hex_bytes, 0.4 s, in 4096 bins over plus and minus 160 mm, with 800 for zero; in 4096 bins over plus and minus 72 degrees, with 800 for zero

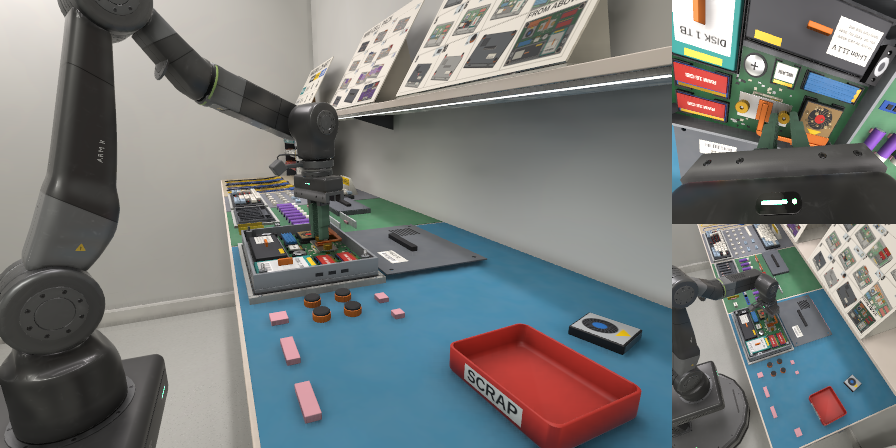R -41 207 752, 0 100 0, -64 0 77, 16. Base. Camera 256, -1 24 97, 100 3 0

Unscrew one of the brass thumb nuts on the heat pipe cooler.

7F87FE7FD7F680524BEC1800800800
